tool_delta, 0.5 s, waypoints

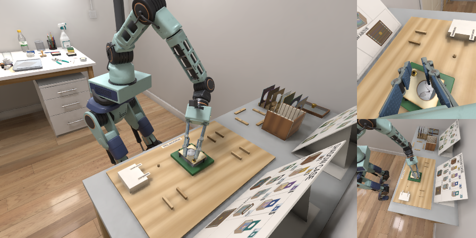R 73 501 556, -18 64 -75, -97 0 23, 29. Base. Camera 1379, 3 54 84, 100 -5 0

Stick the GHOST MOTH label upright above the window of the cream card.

R537643544454500539507 B500500500
